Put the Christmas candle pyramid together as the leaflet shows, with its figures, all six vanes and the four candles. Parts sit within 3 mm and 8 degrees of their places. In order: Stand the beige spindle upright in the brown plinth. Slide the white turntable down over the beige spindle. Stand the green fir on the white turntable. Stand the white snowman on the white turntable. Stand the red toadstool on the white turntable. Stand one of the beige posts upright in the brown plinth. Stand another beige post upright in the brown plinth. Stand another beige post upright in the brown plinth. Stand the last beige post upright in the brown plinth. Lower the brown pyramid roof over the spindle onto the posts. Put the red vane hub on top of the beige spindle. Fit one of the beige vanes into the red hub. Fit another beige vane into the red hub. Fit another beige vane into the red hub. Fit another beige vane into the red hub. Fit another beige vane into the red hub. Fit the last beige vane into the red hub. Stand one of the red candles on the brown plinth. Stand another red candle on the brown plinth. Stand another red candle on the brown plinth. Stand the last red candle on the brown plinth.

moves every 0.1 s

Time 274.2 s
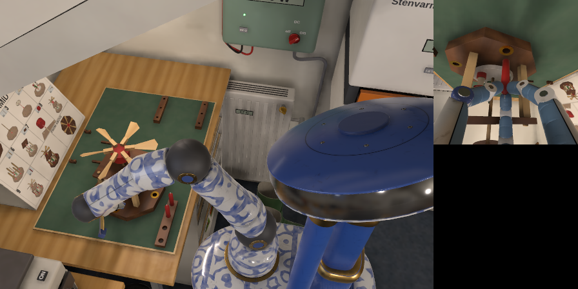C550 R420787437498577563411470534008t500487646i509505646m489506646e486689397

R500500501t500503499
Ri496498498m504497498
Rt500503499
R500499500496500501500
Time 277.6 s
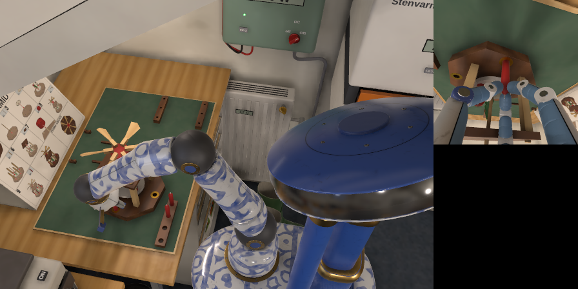C550 R420789436498589545411478539008t500487646i510506646m489506646e488688403

R500504501
R500506502498500499500
R500507501
R499506501i497497498
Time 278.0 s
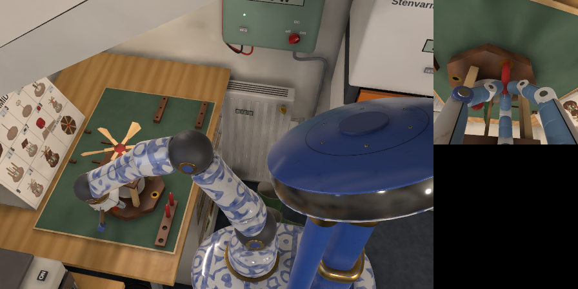C550 R420792437499590543410481539008t500487646i510506646m489506646e487689403

R500504500
R500502500
Rm505496497
Ri498499499
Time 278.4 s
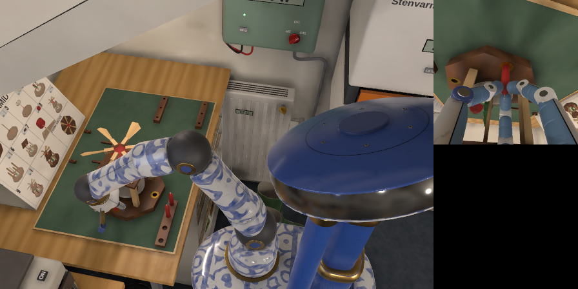C550 R419793437499590543410480539008t500487646i510505646m489506646e486689403

hold
Rt500503499m503497498
Rt500501500i499499500m501499500
Rt500499500i501500500m499500500
Rt500499500m499501500
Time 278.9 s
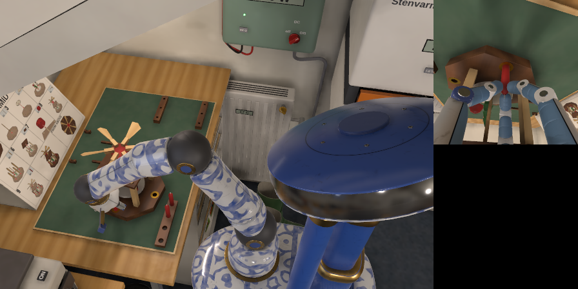C550 R419793437499590543410480539010t500486646i510505646m488506646e486689403

Rt500498500i502501500m498501500
Rt500497500i503501500
Rt500496500i503502500m497502500
Rt500498500
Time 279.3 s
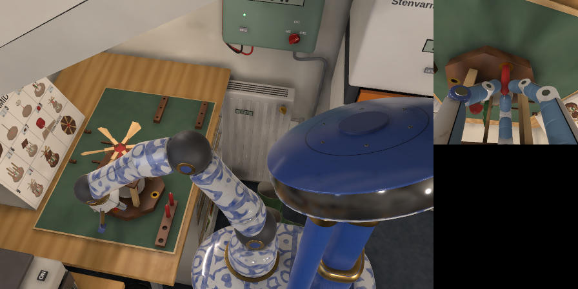C550 R419793437499590543410480539015t500483646i513507646m486507646e486689403

Rm498501500
hold
R500499500
R500497499
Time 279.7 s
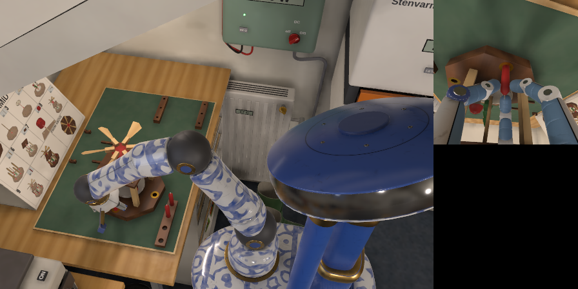C550 R419793437499590543410481539018t500482646i514507646m485508646e486689403

R500495496
R500491491499502500500
R501488486498504502500t500498500i503502500m498501500
R503485479497510506500t500497500i504502500
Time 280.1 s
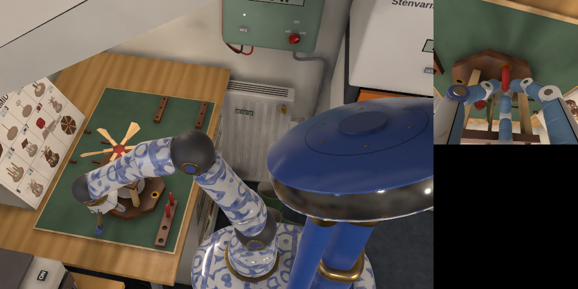C550 R420789433500591542412480542019t500482646i514508646m484509646e488688403

R507485474495517510500i504502500m498502500
R510485471492526513500
R514487471490532516500
R518487473488536516500
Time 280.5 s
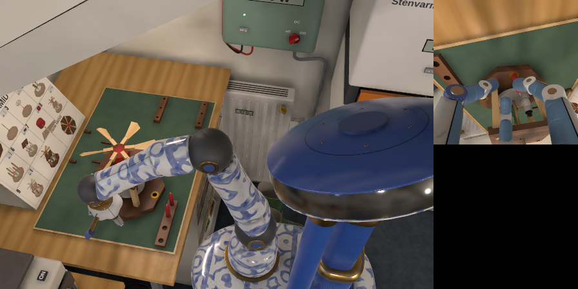C550 R425783420495595531441472576025t500479646i518510646m482510646e497684400

R521487475487538516500
R522488480486540515500
R524490485485541513500
R526491490484541511500
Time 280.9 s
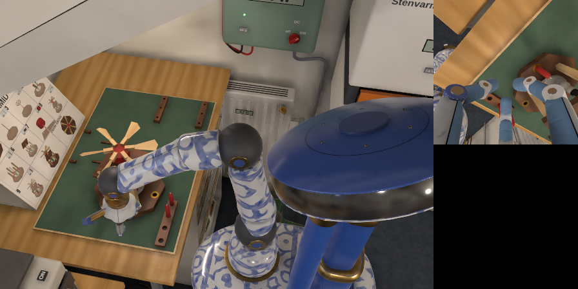C550 R435778412488598515498485599025t500479646i518510646m482511646e512680401

R526492494483540510500
R527492498482540508500
R527493502482540506500
R527495506481540503500
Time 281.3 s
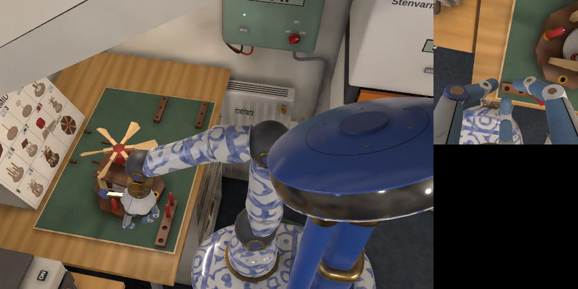C550 R446775412481598498553512584025t500479646i518510646m482511646e528679402

R526497508481539502500
R524498511481538500500
R523498514481537499500
R521500518481536497500
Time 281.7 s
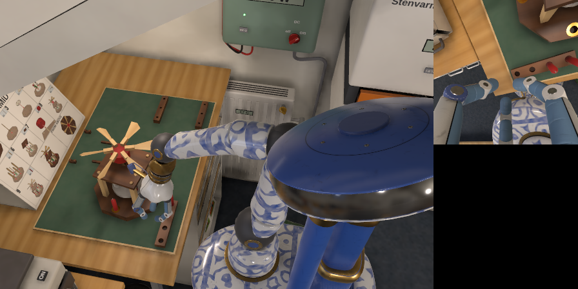C550 R454774416477596484585528544025t500479646i518510646m482511646e538680401

R520501520480536496500
R518503522479535494500
R516504523479534493500
R513506525480533492500
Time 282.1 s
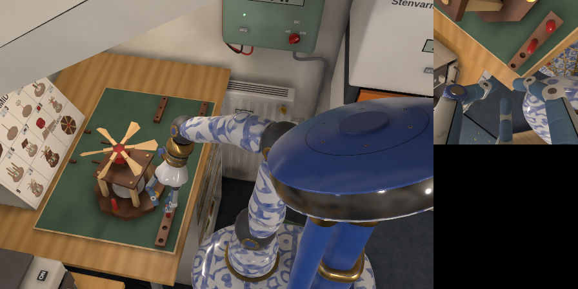C550 R462776426472590467596523481025t500479646i518510646m482511646e535679402

R511507526480532490500
R509508528478532489500
R505509529478530488500
R502511529479529487500
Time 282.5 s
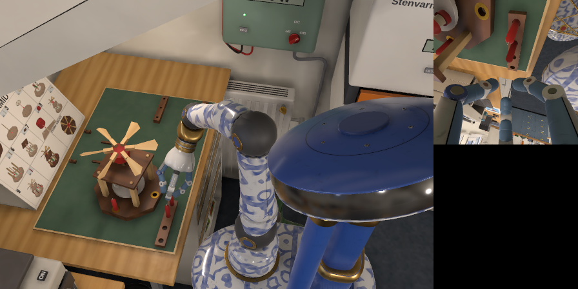C550 R465779438469583453578494438025t500479646i518510646m482511646e520680409

R500513528480527487500
R499513523483522489500
R498513517488515492500
R498511510493509495500
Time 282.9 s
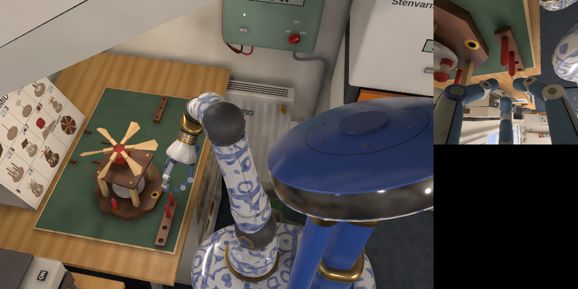C550 R464784446467576445555468423025t500479646i518510646m482511646e504684420

R499508505497504498500
hold
R500501499500500500500
R500500500
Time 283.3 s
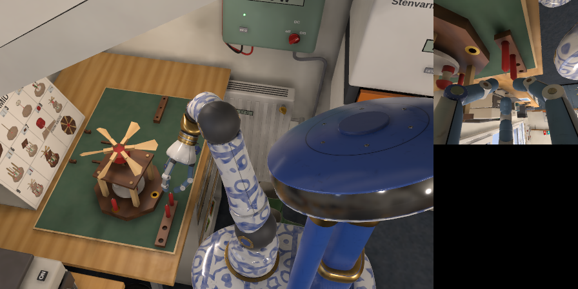C550 R464786447466576444553466422025t500479646i518510646m482511646e501686422

hold
R500500500
R500504499
R500510499501500501500
R500517500
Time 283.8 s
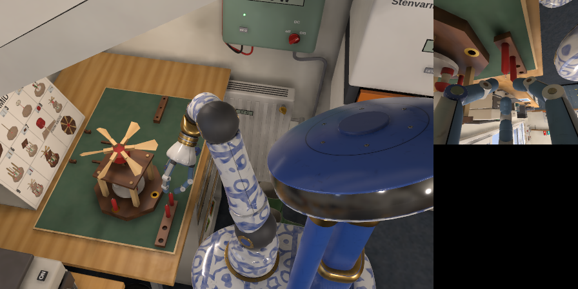C550 R464787447466576444553466422025t500479646i518510646m482511646e500686423

R500522500
R500518500
R500510500
R501504500
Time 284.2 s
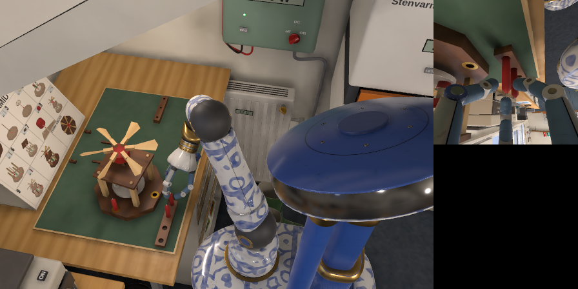C550 R464795447466576445553467422025t500479646i518510646m482511646e496689426

hold
hold
Rt500502500i498500500m502499500
Rt500504500i496499500m504498500
Rt500504500m504498500
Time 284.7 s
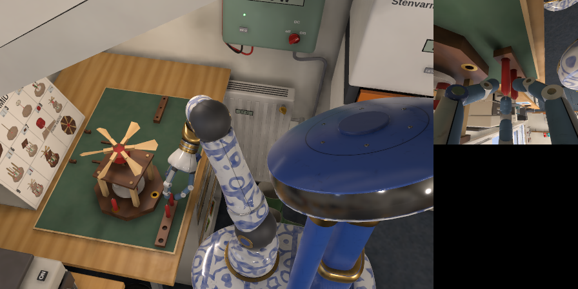C550 R464795447466576445553467422022t500481646i517510646m484510646e496689426

Rt500504500i497498500m504497500
Rt500504500i497498500m504497500
Rt500504500i497498500m504497500
Rt500504500i497498500m504498500
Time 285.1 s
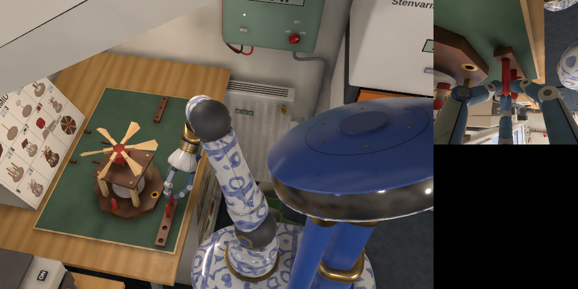C550 R464795447466576445553467422012t500486646i513508646m488507647e496689426

Rt500500501i499499500m501500500
Rt500502498i497498498m504497497
Rt500506497i492495496m508495495
Rt500506497m508495495
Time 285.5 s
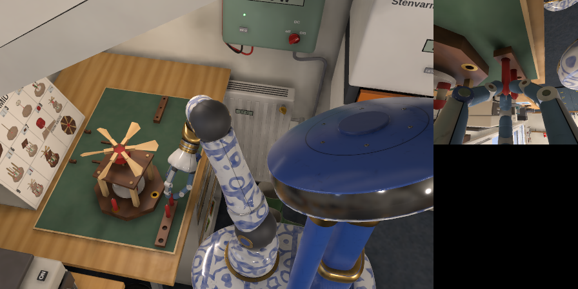C550 R464795447466576445553467422010t500487646i512507646m489506646e496689426

Ri493496496
hold
Rt500503498i496498498m505498498
hold
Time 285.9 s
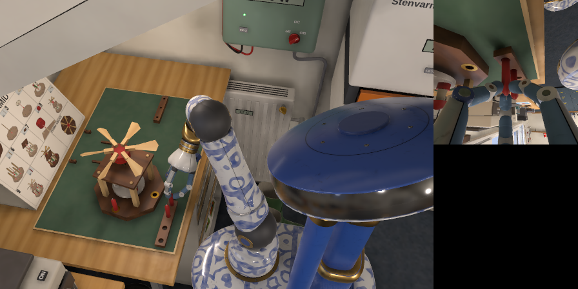C550 R464795447466576445553467422010t500487646i512507646m489506646e496689426

hold
R500497500
R500494500
R500493500
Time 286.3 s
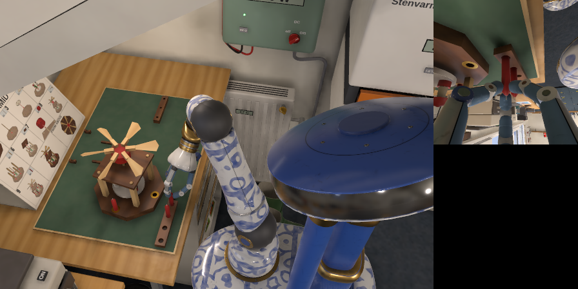C550 R464794447466576445553467422010t500487646i512507646m489506646e497688426

R500493500
R500492500
R499491501500501500500
R495486503500506499500
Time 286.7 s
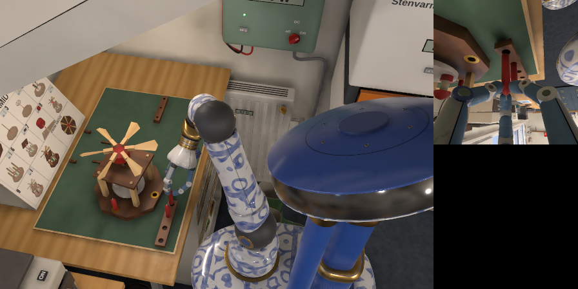C550 R463790447465576446552467421010t500487646i512507646m490506646e499687424

R489481507500512499500
R481482511501519499500
R475487515501523499500
R475497513500522500500i495497497m505497497
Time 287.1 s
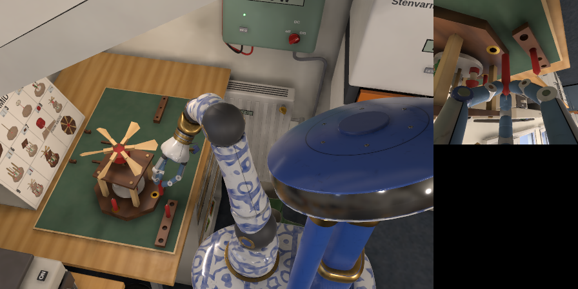C550 R456784451455577456532467411010t500487646i512507646m490506646e504684419

R479506509500518501500t500504499i494496497
R487509504500511500500t500505498i493496496m506496496
R494507500500505500500m507496497
R498504499
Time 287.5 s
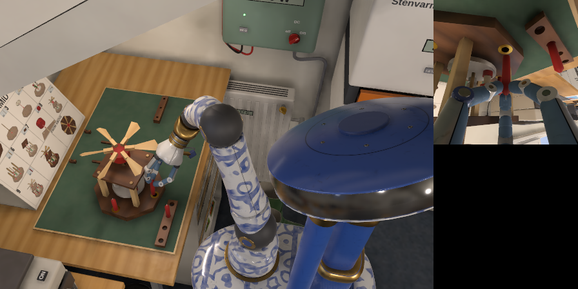C550 R450786454448577464516467407009t500487646i512507646m490505646e503684419

R500502500
hold
hold
R501500500502500499500
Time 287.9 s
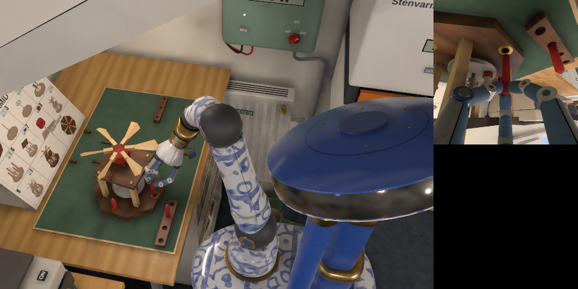C550 R450787454447577464515467407009t500487646i512507646m490505646e503684419

R501501501503500499500
R501502501502500499500
R500503500
R500503500
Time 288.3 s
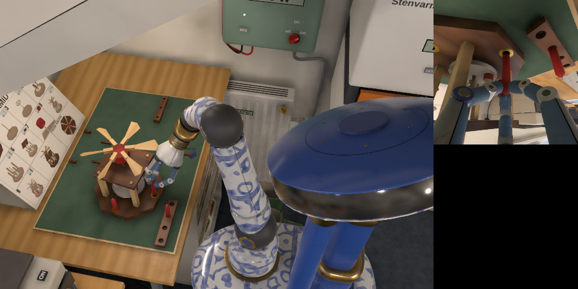C550 R450788454448579466515469406009t500487646i512507646m490505646e503684419

hold
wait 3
R500500500
R500502500
R500504500
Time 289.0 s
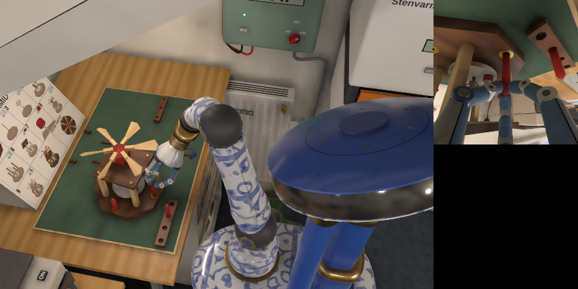C550 R450789454448579466515469406009t500487646i512507646m490505646e502684419

R500504500
R500502500
hold
hold
R500502500501500499500t500506497i494495497
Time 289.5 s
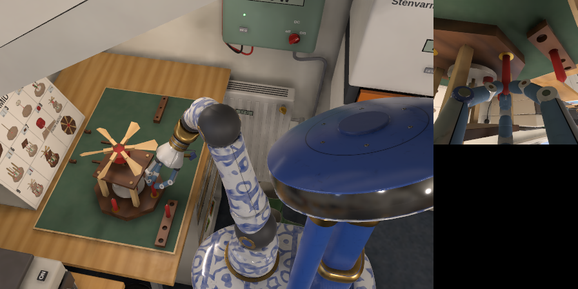C550 R450790454448579466515470406009t500487646i512507646m490505646e502685419

R500505499
R500507499501500499500
R500508499502500499500
R500506499
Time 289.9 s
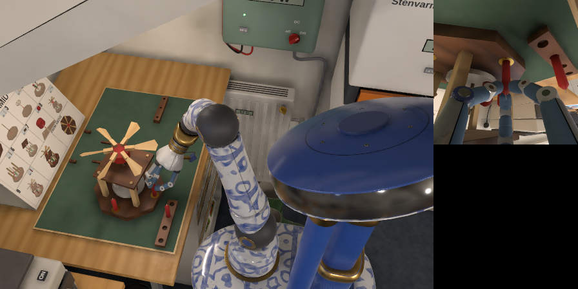C550 R450793454450580468515472405009t500487646i512506646m490505646e501685420

R499504499t500505498i495496497m505498497
Rt500503499i496497498m504498498
Rt500504498
Ri495496497m506497497
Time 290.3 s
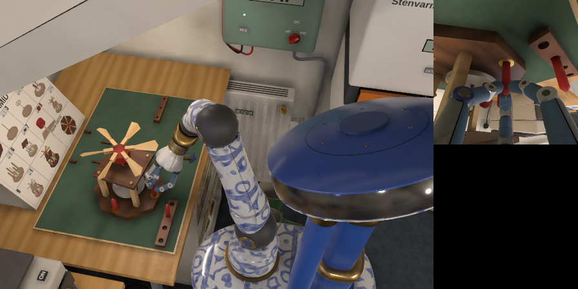C550 R450793454450580468515472405009t500487646i512507646m490506646e500685420

Rt500505498i494496497
Rm507496496
hold
Rt500504498i496496497m505497497
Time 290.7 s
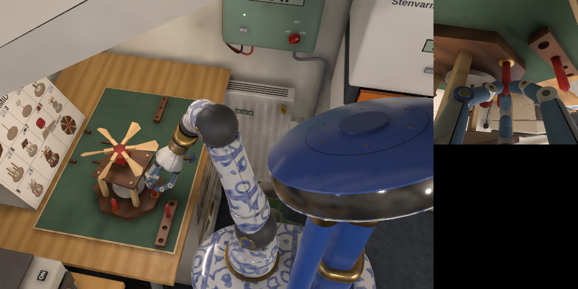C550 R450793454450580468515472405009t500488646i512507646m490505646e500685420

Rt500501499i498499499m502499499
Rt500499500i501500500m499500500
Rt500499500i501501500m499501500
Rt500498500i502501500m498501500
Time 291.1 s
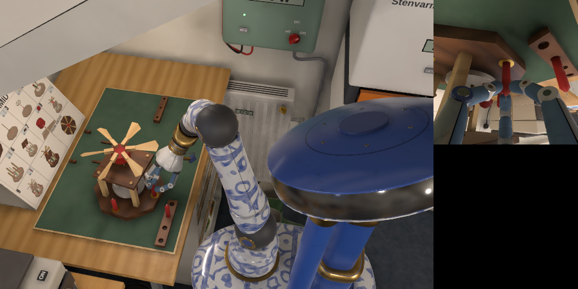C550 R450794454450580468515472405012t500486646i513508646m488506646e500685420

Rt500497500i502501500m498501500
Rt500496500i503501500m497502500
Ri502501500m497502500
hold
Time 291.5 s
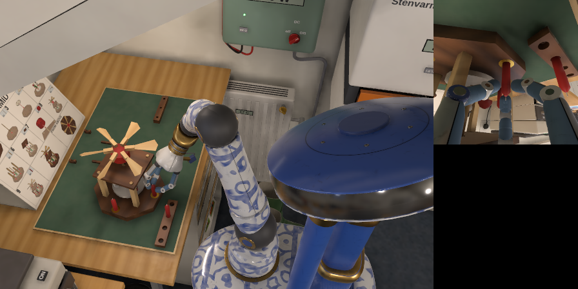C550 R450794454450580468515472405019t500482646i515509646m485508646e500685420

R502498501
R504495502t500499501i501501501
R507491504
R511488506t500497500i503501500m498502500
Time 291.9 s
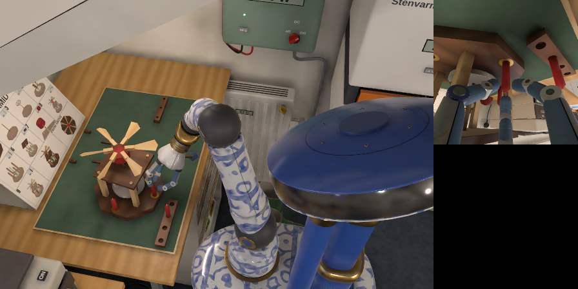C550 R451792454450580468515472405021t500481647i516509646m484509646e502685419

R521485508500497499500i502501500
R532485510499494499500
R542486509499489499500
R547487505499485500500
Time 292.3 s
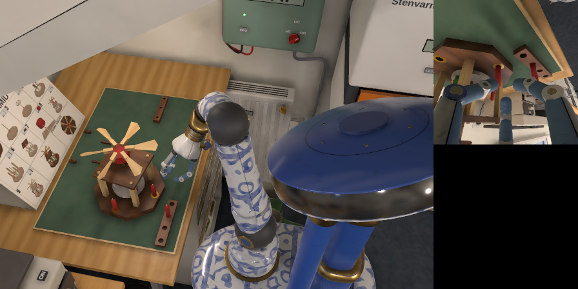C550 R466785459454581463525471407026t500479646i518510646m482511646e506684420

R544487495498480500500
R534488483498477500500
R513492471497476500500
R493496464496476501500
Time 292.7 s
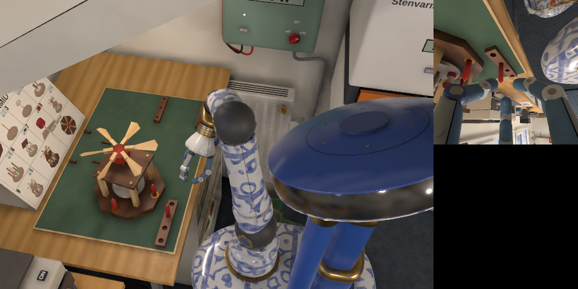C550 R477781451467579449552469420026t500479646i518510646m482511646e510683419

R474501464496478501500
R464506467496482501500
R465509475497487501500
R473511484498492502500
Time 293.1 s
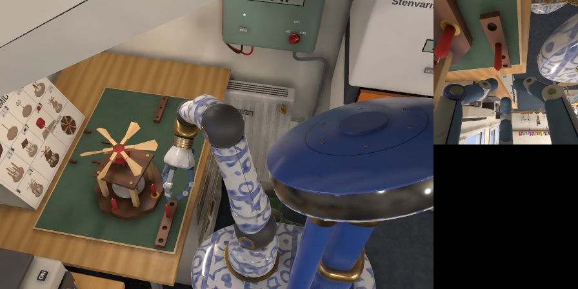C550 R466783439479577439568467435026t500479646i518510646m482511646e504684418

R483509492499496502500
R492507497
hold
R500501500500500500500
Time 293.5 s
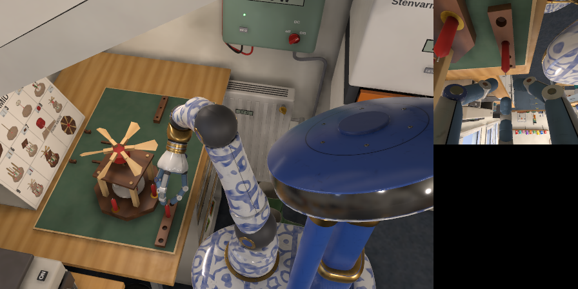C550 R462786436481576438571467438026t500479646i518510646m482511646e500685419

hold
hold
R500504500
R500509501
R500517501
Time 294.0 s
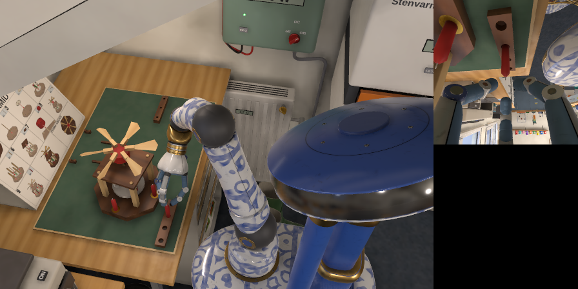C550 R462789436481576438571467438026t500479646i518510646m482511646e499686420

R500521500500499501500
R500517500
R500511500
hold
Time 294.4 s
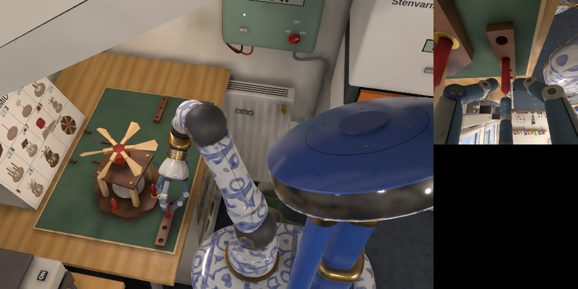C550 R462795436481575437572468439026t500479646i518510646m482511646e494689423

hold
hold
Rt500504500i496498500m504498500
hold
Rt500504500i496498500m504497500
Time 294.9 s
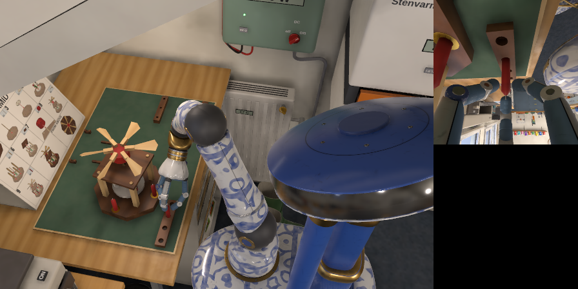C550 R462795436481576437572468439020t500482646i516509647m485509646e494689423

Rt500504500i496498500m504497500
Rt500504500i496498500m504497500
Rt500504500i496497500m504498500
Rt500504500i496497500m504498500
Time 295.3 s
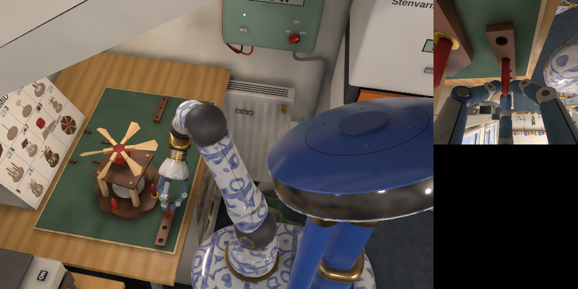C550 R462795436481576437572468439012t500486647i512507647m488507647e494689423

Rt500502499i497498498m503498498
Rt500504497i493496495m507496495
Rt500506496i492495494m509495494
Rt500506497i492496496m508496496
